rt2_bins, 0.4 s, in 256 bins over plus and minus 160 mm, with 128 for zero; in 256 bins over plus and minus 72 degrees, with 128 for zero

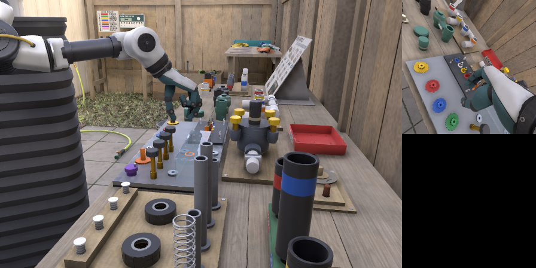R 409 -369 82, 0 0 -100, 100 -1 0, 30, tips 15 23 125, 24 69 126, 6 68 125, -10 40 66, -22 39 60. Base. Camera 127 -1180 326, 36 87 -33, 92 -39 0

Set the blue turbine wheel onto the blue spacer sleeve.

0 110 143 119 128 128 130 204 128 130 128 128 125 128 128 125 128 128 128 128 128 128 128 128 128 128
